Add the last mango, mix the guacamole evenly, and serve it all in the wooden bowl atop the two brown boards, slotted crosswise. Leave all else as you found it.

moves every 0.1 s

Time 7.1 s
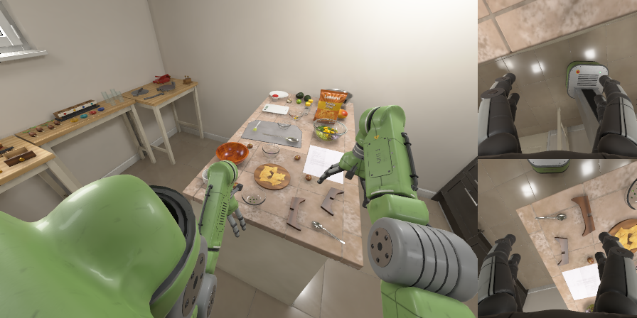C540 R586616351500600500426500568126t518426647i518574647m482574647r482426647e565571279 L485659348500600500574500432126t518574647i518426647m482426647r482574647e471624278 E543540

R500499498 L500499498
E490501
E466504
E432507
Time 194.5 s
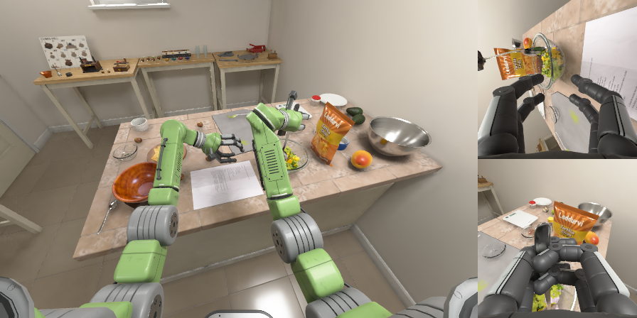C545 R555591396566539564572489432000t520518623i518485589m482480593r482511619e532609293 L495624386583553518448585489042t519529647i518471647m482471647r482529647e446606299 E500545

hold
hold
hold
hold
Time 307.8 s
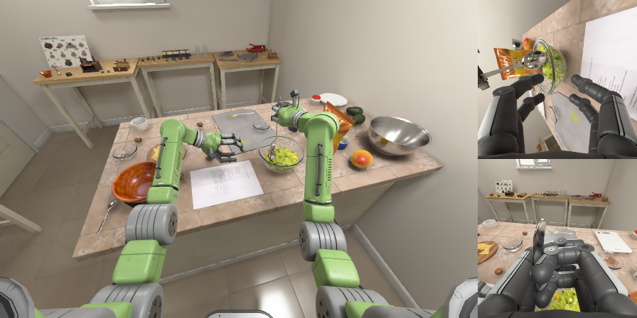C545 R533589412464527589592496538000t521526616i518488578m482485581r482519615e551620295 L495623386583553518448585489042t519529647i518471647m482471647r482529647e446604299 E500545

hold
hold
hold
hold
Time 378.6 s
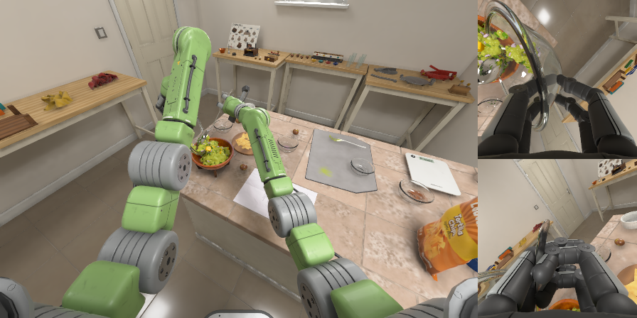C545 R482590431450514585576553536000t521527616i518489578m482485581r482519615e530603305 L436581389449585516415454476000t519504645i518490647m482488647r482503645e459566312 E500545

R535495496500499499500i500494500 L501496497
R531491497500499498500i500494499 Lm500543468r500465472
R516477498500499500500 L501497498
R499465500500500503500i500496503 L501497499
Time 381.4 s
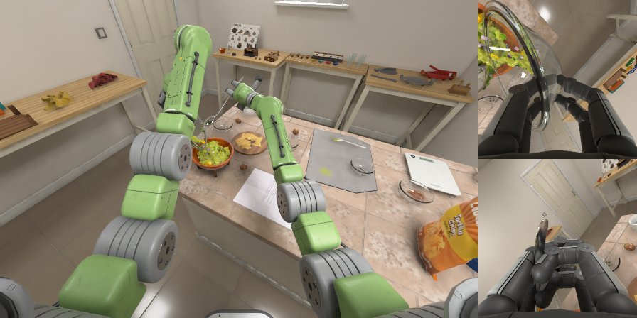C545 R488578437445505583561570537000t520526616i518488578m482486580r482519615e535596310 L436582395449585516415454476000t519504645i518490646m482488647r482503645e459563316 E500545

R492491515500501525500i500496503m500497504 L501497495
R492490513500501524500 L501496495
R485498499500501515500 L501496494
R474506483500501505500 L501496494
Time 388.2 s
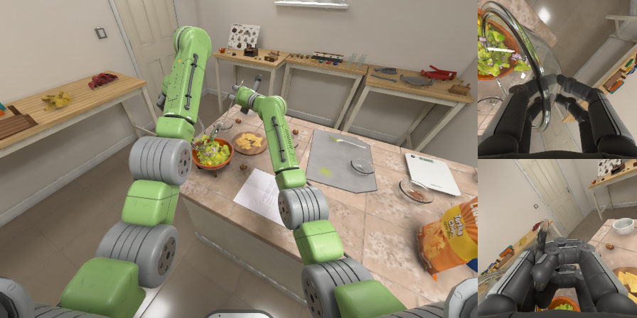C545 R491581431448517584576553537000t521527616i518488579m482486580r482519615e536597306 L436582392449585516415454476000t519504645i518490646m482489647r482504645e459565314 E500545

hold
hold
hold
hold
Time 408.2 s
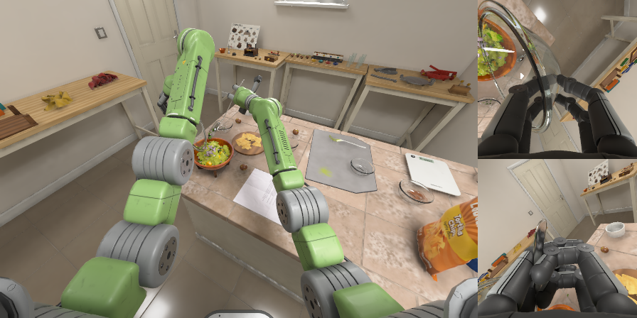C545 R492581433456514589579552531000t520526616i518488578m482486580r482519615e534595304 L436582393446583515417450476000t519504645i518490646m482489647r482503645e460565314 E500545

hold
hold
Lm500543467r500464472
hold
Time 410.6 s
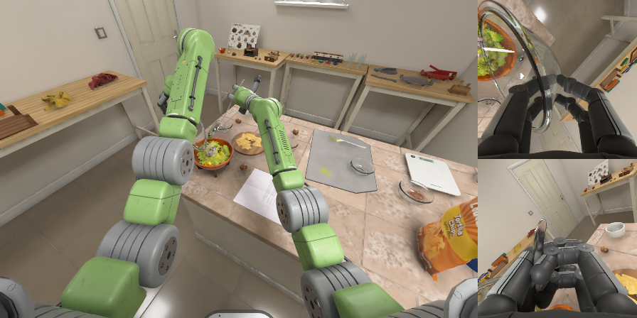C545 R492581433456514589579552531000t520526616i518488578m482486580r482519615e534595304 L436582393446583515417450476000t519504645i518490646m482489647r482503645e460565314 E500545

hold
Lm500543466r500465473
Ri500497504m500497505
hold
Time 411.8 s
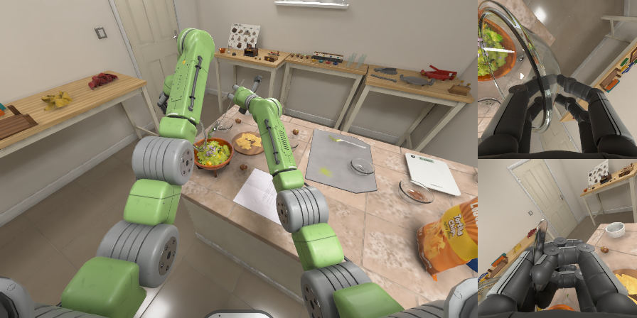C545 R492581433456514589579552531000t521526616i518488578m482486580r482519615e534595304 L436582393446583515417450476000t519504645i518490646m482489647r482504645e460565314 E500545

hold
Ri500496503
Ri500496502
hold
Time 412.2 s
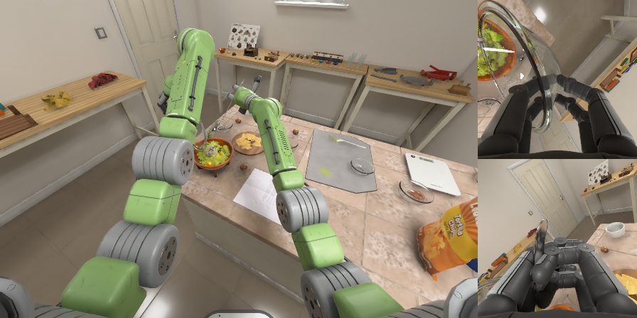C545 R492581433456514589579552531000t521526616i518488578m482486580r482519615e534595304 L436582393446583515417450476000t519504645i518490646m482489647r482504645e460565314 E500545

Ri500495501m500496503
hold
hold
Ri500497504m500497504
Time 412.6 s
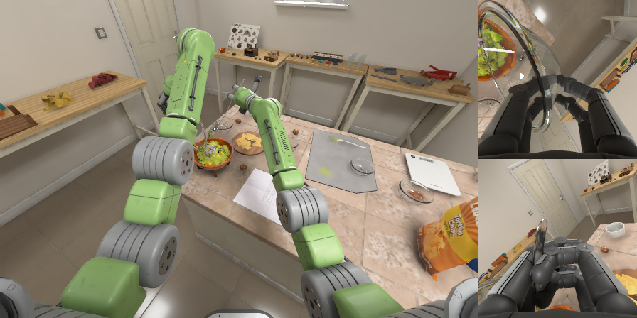C545 R492581433456514589579552531000t520526616i518488578m482486580r482519615e534595304 L436582393446583515417450476000t519504645i518490646m482489647r482504645e460565314 E500545

hold
hold
Ri500496503
hold
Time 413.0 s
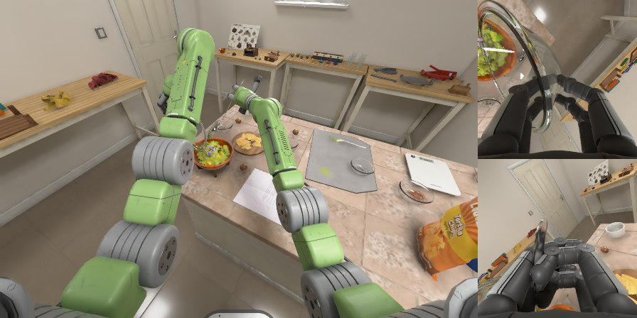C545 R492581433456514589579552531000t521526616i518488578m482486580r482519615e534595304 L436582393446583515417450476000t519504645i518490646m482489647r482504645e460565314 E500545

Ri500496502
hold
hold
hold
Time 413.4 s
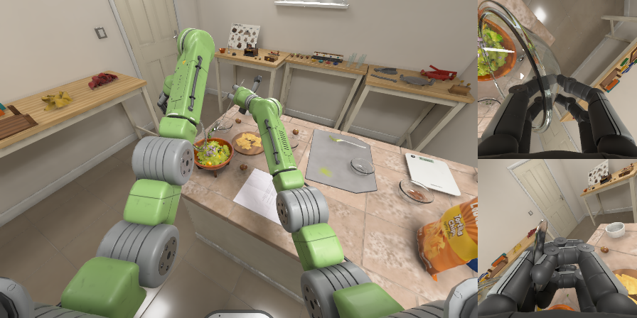C545 R492581433456514589579552531000t521526616i518488578m482486580r482519615e534595304 L436582393446583515417450476000t519504645i518490646m482489647r482504645e460565314 E500545

hold
Lm500543465r500465474
hold
hold
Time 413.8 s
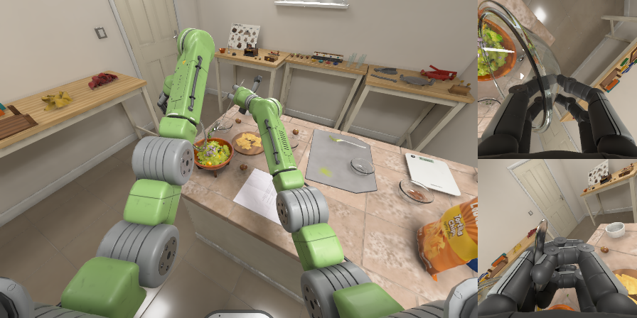C545 R492581433456514589579552531000t520526616i518488578m482486580r482519615e534595304 L436582393446583515417450476000t519504645i518490646m482489647r482504645e460565314 E500545

hold
hold
hold
hold
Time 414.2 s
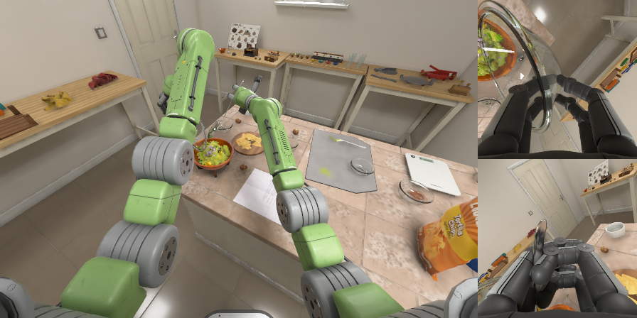C545 R492581433456514589579552531000t521526616i518488578m482486580r482519615e534595304 L436582393446583515417450476000t519504645i518490646m482489647r482504645e460565314 E500545

hold
hold
hold
hold
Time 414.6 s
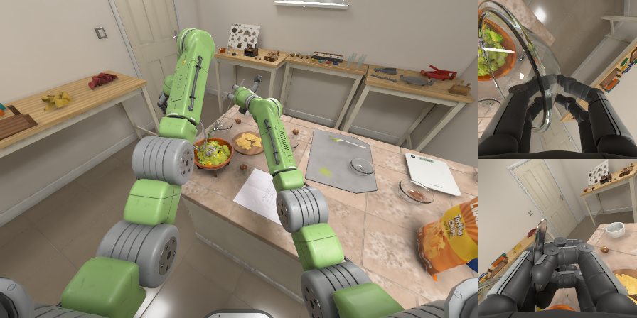C545 R492581433456514589579552531000t521526616i518488578m482486580r482519615e534595304 L436582393446583515417450476000t519504645i518490646m482489647r482504645e460565314 E500545

hold
hold
hold
hold
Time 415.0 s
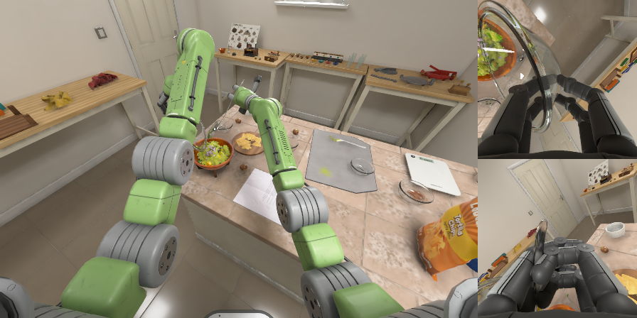C545 R492581433456514589579552531000t520526616i518488578m482486580r482519615e534595304 L436582393446583515417450476000t519504645i518490646m482489647r482504645e460565314 E500545

hold
hold
hold
hold
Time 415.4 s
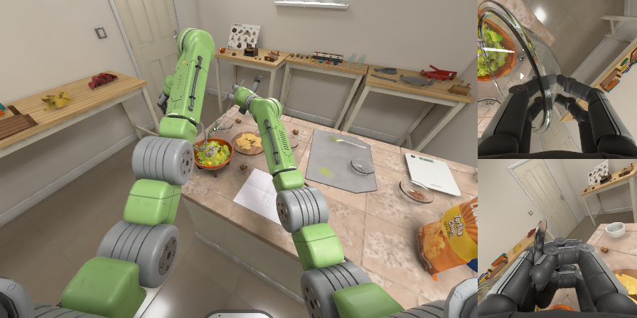C545 R492581433456514589579552531000t521526616i518488578m482486580r482519615e534595304 L436582393446583515417450476000t519504645i518490646m482489647r482504645e460565314 E500545

hold
Lr500466475
hold
hold
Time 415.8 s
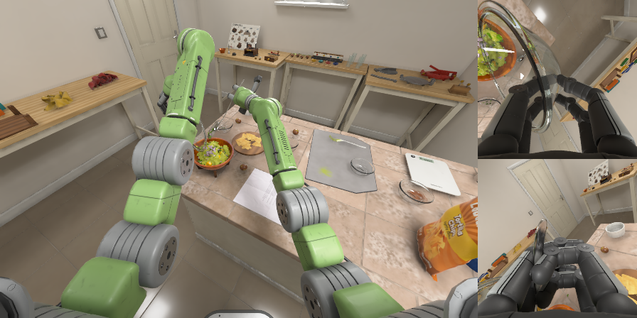C545 R492581433456514589579552531000t521526616i518488578m482486580r482519615e534595304 L436582393446583515417450476000t519504645i518490646m482489647r482504645e460565314 E500545

hold
hold
hold
hold
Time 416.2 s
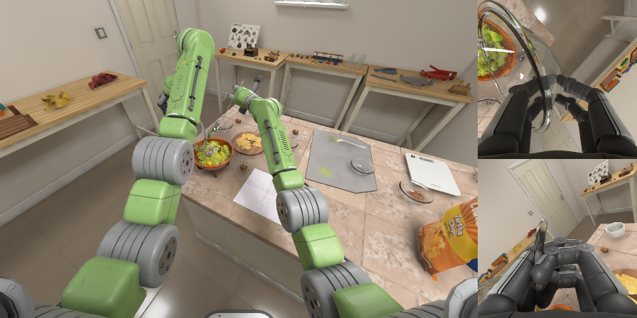C545 R492581433456514589579552531000t520526616i518488578m482486580r482519615e534595304 L436582393446583515417450476000t519504645i518490646m482489647r482504645e460565314 E500545

hold
hold
hold
hold
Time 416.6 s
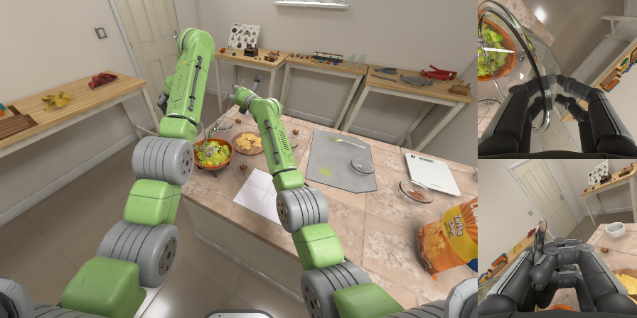C545 R492581433456514589579552531000t521526616i518488578m482486580r482519615e534595304 L436582393446583515417450476000t519504645i518490646m482489647r482504645e460565314 E500545

hold
hold
Lm500544464
hold
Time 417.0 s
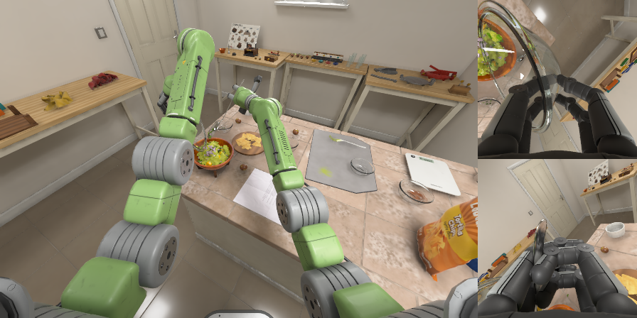C545 R492581433456514589579552531000t521526616i518488578m482486580r482519615e534595304 L436582393446583515417450476000t519504645i518490646m482489647r482504645e460565314 E500545

hold
hold
hold
hold
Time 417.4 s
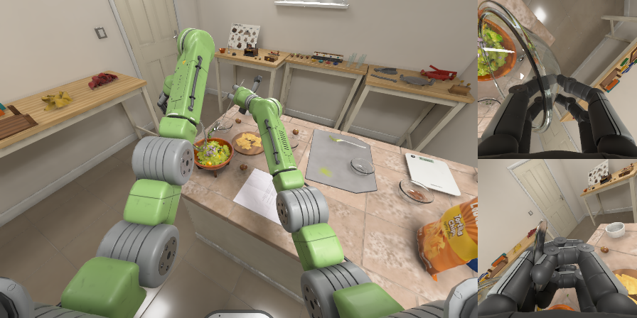C545 R492581433456514589579552531000t520526616i518488578m482486580r482519615e534595304 L436582393446583515417450476000t519504645i518490646m482489647r482504645e460565314 E500545

hold
hold
hold
hold
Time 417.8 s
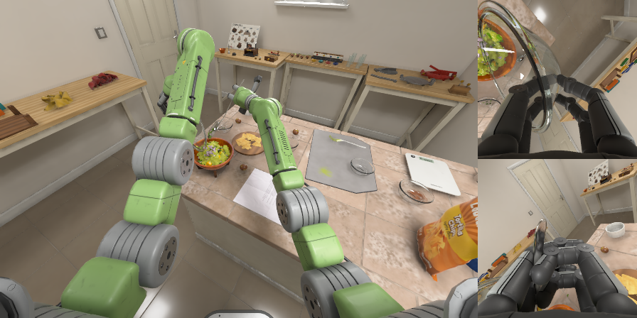C545 R492581433456514589579552531000t521526616i518488578m482486580r482519615e534595304 L436582393446583515417450476000t519504645i518490646m482489647r482504645e460565314 E500545

hold
hold
hold
hold
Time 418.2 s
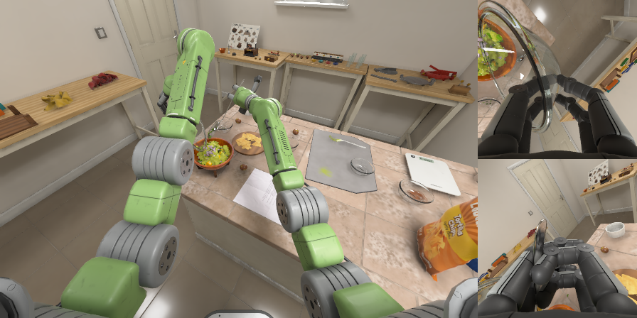C545 R492581433456514589579552531000t521526616i518488578m482486580r482519615e534595304 L436582393446583515417450476000t519504645i518490646m482489647r482504645e460565314 E500545

hold
hold
hold
hold
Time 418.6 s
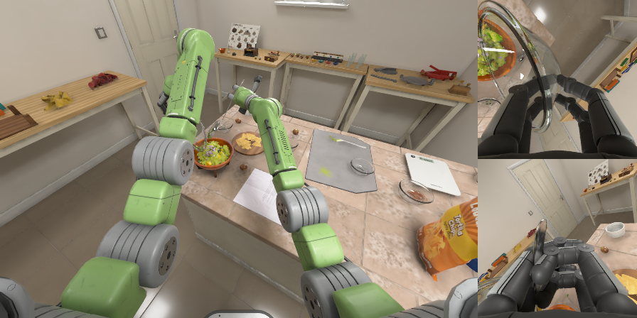C545 R492581433456514589579552531000t520526616i518488578m482486580r482519615e534595304 L436582393446583515417450476000t519504645i518490646m482489647r482504645e460565314 E500545

hold
Lr500466476
hold
hold
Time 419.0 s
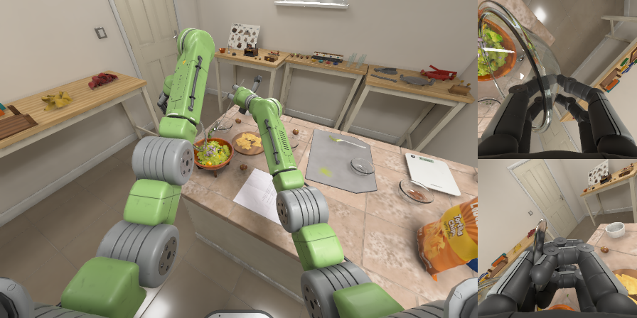C545 R492581433456514589579552531000t520526616i518488578m482486580r482519615e534595304 L436582393446583515417450476000t519504645i518490646m482489647r482504645e460565314 E500545

hold
hold
hold
hold
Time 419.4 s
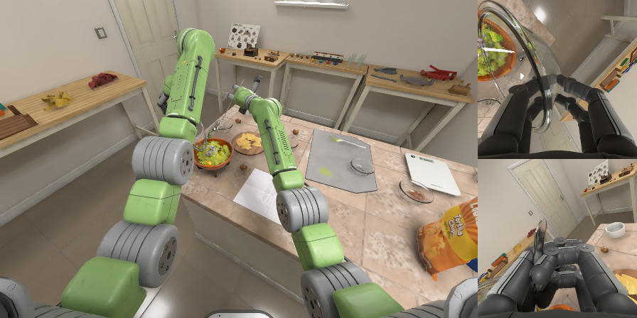C545 R492581433456514589579552531000t521526616i518488577m482486580r482519615e534595304 L436582393446583515417450476000t519504645i518490646m482489647r482504645e460565314 E500545

hold
hold
hold
hold
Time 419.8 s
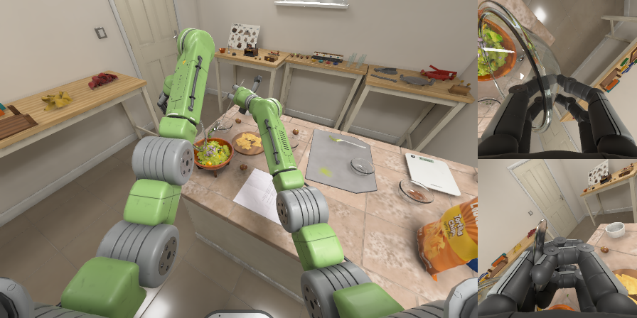C545 R492581433456514589579552531000t520526616i518488578m482486580r482519615e534595304 L436582393446583515417450476000t519504645i518490646m482489647r482504645e460565314 E500545

hold
hold
hold
hold
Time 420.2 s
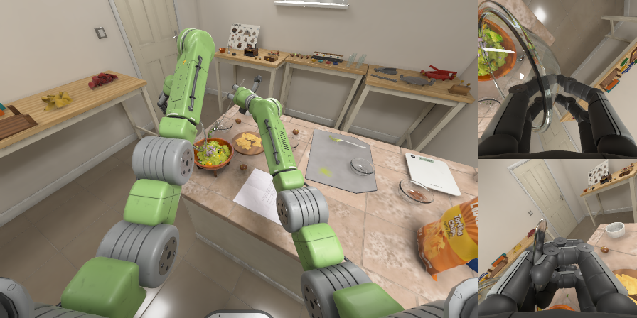C545 R492581433456514589579552531000t520526616i518488578m482486580r482519615e534595304 L436582393446583515417450476000t519504645i518490646m482489647r482504645e460565314 E500545

hold
hold
hold
hold
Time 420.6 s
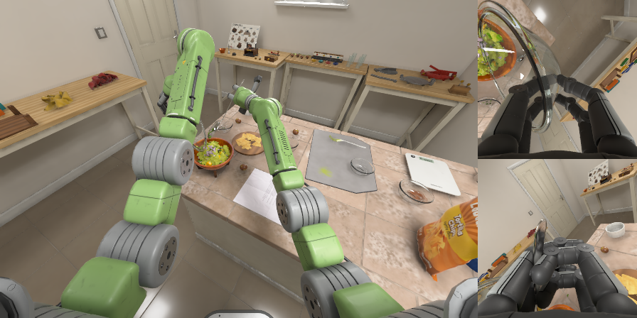C545 R492581433456514589579552531000t521526616i518488577m482486580r482519615e534595304 L436582393446583515417450476000t519504645i518490646m482489647r482504645e460565314 E500545

hold
hold
hold
hold
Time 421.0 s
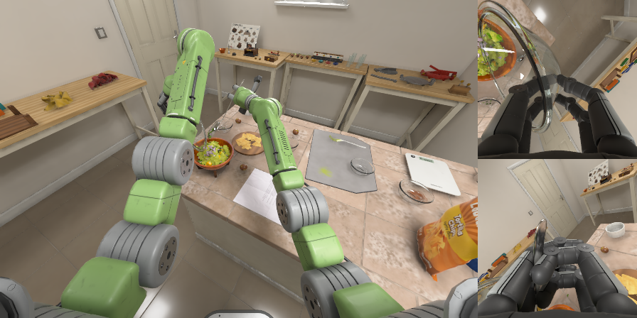C545 R492581433456514589579552531000t520526616i518488578m482486580r482519615e534595304 L436582393446583515417450476000t519504645i518490646m482489647r482504645e460565314 E500545

hold
Lm500544463r499467477
hold
hold
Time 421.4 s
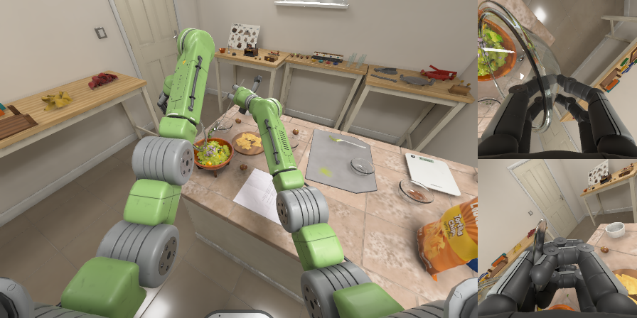C545 R492581433456514589579552531000t520526616i518488578m482486580r482519615e534595304 L436582393446583515417450476000t519504645i518490646m482489647r482504645e460565314 E500545

hold
hold
hold
hold
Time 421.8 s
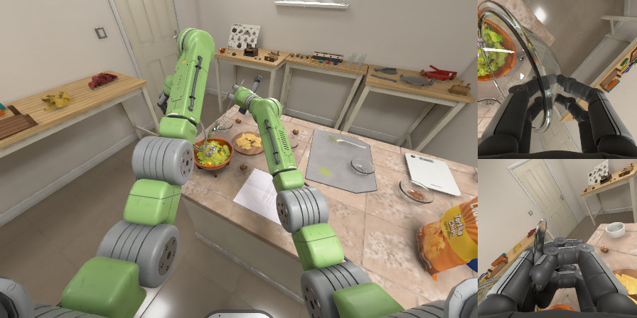C545 R492581433456514589579552531000t521526616i518488577m482486580r482519615e534595304 L436582393446583515417450476000t519504645i518490646m482489647r482504645e460565314 E500545

hold
hold
hold
hold
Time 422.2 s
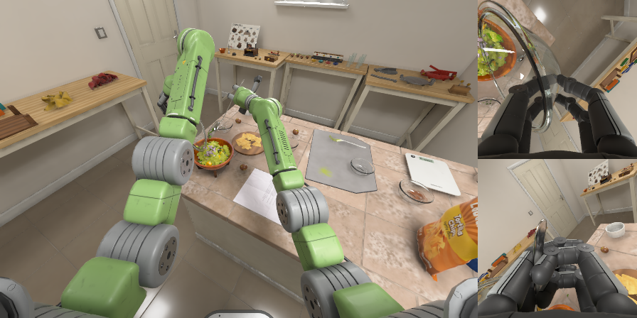C545 R492581433456514589579552531000t520526616i518488578m482486580r482519615e534595304 L436582393446583515417450476000t519504645i518490646m482489647r482504645e460565314 E500545

hold
hold
hold
R500498497
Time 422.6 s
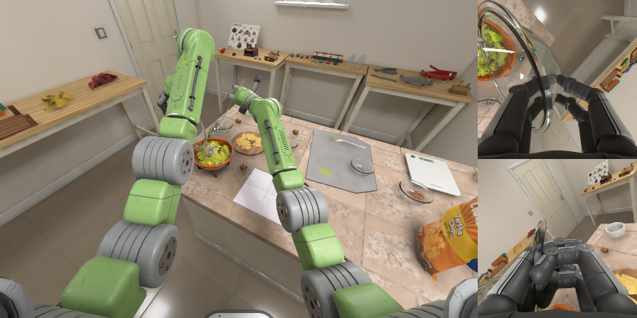C545 R492581433456514589579552531000t520526616i518488577m482486580r482519615e534595304 L436582393446583515417450476000t519504645i518490646m482489647r482504645e460565314 E500545

R497497492500500503500 L501497497500500500500
R492496487499499506500 L501497498500499501500
R487496480499499510500 L501496500
R482495475499499513500 L501496501
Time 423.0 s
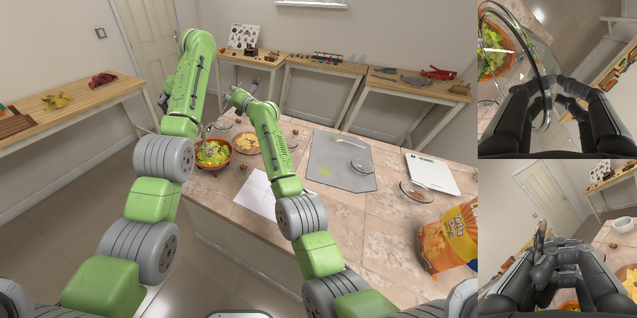C545 R488580427454510588573561531000t521526616i518488577m482486580r482519615e534597300 L436582393445582514418449476000t519504645i518490646m482489647r482504645e460564315 E500545

R479500475498499512500 L501496502
R478503477499499509500 L501497502
R480510484500499503500 L501497501
R485515493500499496500 L501497500
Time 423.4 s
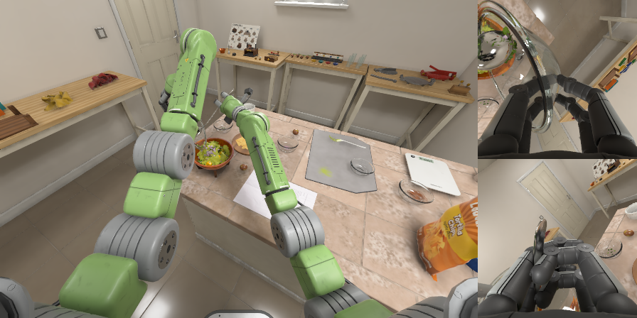C545 R479583420452507588567567531000t520526616i518488578m482486580r482519615e531602294 L436582395445582514418449475000t519504645i518490646m482489647r482504645e460563317 E500545

R495514504500500491500 L501497500
R504510513500500488500
R509509519501500489500
R511508522501501492500
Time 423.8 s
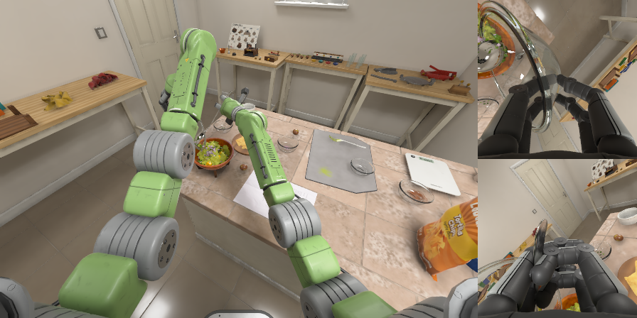C545 R480589427454513588577556531000t521526616i518489577m482486581r482519615e530600298 L436582396445582514418449476000t519504645i518490646m482489647r482504645e460563317 E500545

R518506519502502495500i500497504m500497504
R526501515
R528492508502501499500i500496503m500497505
R523481501i500496502 L502495496
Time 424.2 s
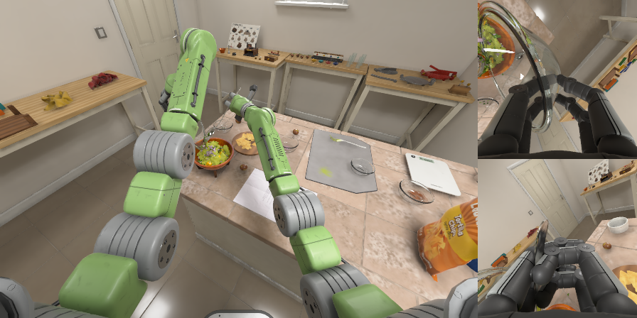C545 R490588433457513589579553531000t521527616i518489577m482486581r482519615e533598303 L436582396445582514418449475000t519504645i518490646m482489647r482504645e460563317 E500545

R514477498i500495502
R505477497
R501486498
R500494498i500497504
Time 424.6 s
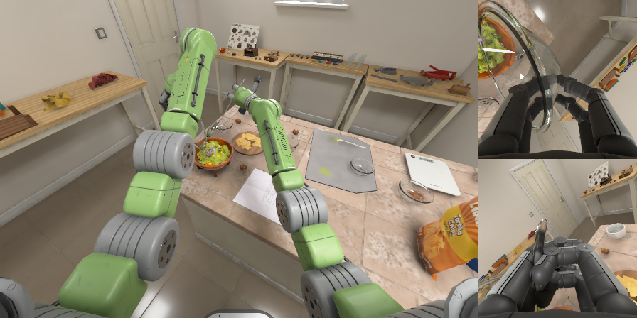C545 R492581433457513589579553531000t520526616i518488577m482486581r482519615e534595304 L436582396445582514418449475000t519504645i518490646m482489647r482504645e460563317 E500545

hold
hold
Rm500497504
Ri500496503
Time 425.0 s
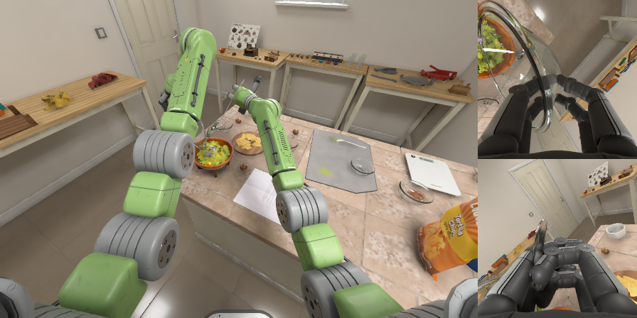C545 R492581433457513589579553531000t521526616i518488578m482486581r482519615e534595304 L436582396445582514418449475000t519504645i518490646m482489647r482504645e460563317 E500545

hold
hold
Lt500472481m499544462r499467478
hold
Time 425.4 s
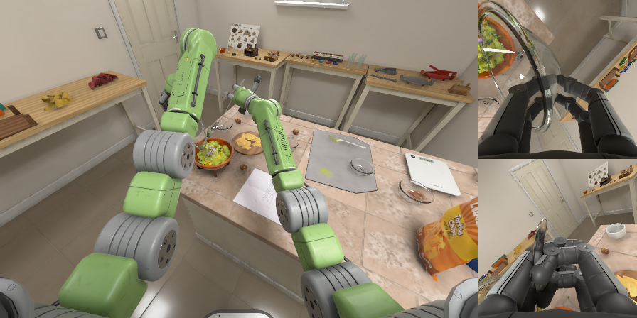C545 R492581433457513589579553531000t521526616i518488577m482486581r482519615e534595304 L436582396445582514418449475000t519504645i518490646m482489647r482504646e460563317 E500545

hold
hold
hold
hold
